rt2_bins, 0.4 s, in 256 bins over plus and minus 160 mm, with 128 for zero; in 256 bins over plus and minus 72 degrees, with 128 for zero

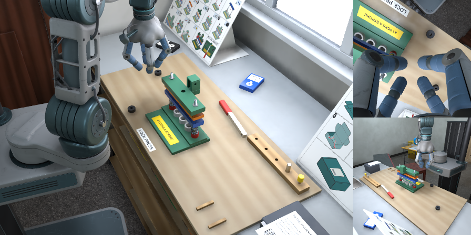R 405 157 201, 0 0 -100, 6 100 0, 30, tips 0 -24 156, 26 0 155, 0 26 155, -26 0 155. Base. Camera 217 -793 826, 21 72 -66, 96 -29 -2

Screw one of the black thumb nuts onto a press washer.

0 116 133 123 128 128 141 197 128 123 130 133 128 131 128 133 131 124 128 131 128 128 128
